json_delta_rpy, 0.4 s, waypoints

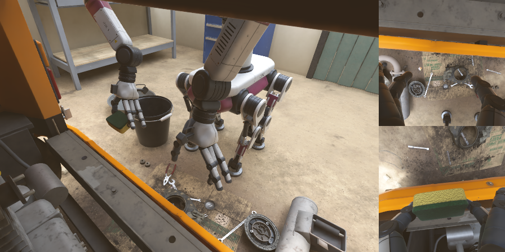R 633 -118 480, 35 5 -94, 1 100 6, 79, tips 0 -53 145, 23 99 133, 0 44 147, -23 97 134. L 660 251 494, 28 1 -96, 0 -100 -1, 112, tips 0 65 145, 23 -102 129, 0 -64 147, -23 -102 129. Camera 983 509 927, -63 -52 -58, -65 76 2

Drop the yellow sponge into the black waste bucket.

{"right": {"position": {"x": -81.3, "y": -59.7, "z": -33.4}, "rotation": {"roll": -0.4, "pitch": 7.6, "yaw": 0.0}, "grip": 0.50, "thumb": {"thumb_x": 0.0, "thumb_y": 3.8, "thumb_z": 0.4}, "index": {"index_x": 0.0, "index_y": 1.3, "index_z": -1.3}, "middle": {"middle_x": 0.0, "middle_y": -5.1, "middle_z": -0.5}, "ring": {"ring_x": 0.0, "ring_y": 2.9, "ring_z": -3.0}}, "left": {"position": {"x": 0.2, "y": 0.1, "z": -0.3}, "thumb": {"thumb_x": 0.0, "thumb_y": -0.1, "thumb_z": -0.2}, "index": {"index_x": 0.0, "index_y": -0.1, "index_z": -0.1}, "middle": {"middle_x": 0.0, "middle_y": 0.1, "middle_z": 0.1}, "ring": {"ring_x": 0.0, "ring_y": -0.1, "ring_z": -0.1}}}
